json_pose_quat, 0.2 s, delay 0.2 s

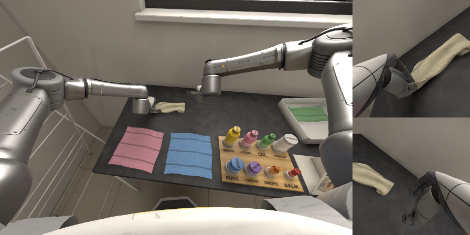R 648 -164 151, 1 3 -100, 99 -12 0, 59, tips 12 13 134, 25 88 136, 6 88 135, -12 89 131. L 704 104 45, 16 -1 -99, -98 12 -16, 0, tips 18 -46 132, 17 -62 136, 5 -61 135, -11 -55 132. Base. Head -4 52. Camera 132 -5 692, 61 -4 -79, -7 -100 0
{"right": {"position": [0.648, -0.164, 0.151], "rotation": [0.011, -0.748, -0.663, -0.013], "gripper": 0.059, "thumb": [0.012, 0.013, 0.134], "index": [0.025, 0.088, 0.136], "middle": [0.006, 0.088, 0.135], "ring": [-0.012, 0.089, 0.131]}, "left": {"position": [0.704, 0.104, 0.045], "rotation": [0.056, -0.660, 0.747, -0.059], "gripper": 0.000, "thumb": [0.018, -0.046, 0.132], "index": [0.017, -0.062, 0.136], "middle": [0.005, -0.061, 0.135], "ring": [-0.011, -0.055, 0.132]}, "base": [0.000, 0.000, 0.000], "head": [-0.069, 0.908]}

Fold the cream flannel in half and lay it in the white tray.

{"right": {"position": [0.649, -0.156, 0.143], "rotation": [0.000, -0.744, -0.668, 0.000]}, "left": {"position": [0.689, 0.110, 0.033], "rotation": [0.043, -0.666, 0.744, -0.045], "thumb": [0.021, -0.074, 0.117], "index": [0.022, -0.039, 0.127], "middle": [0.005, -0.050, 0.130]}}
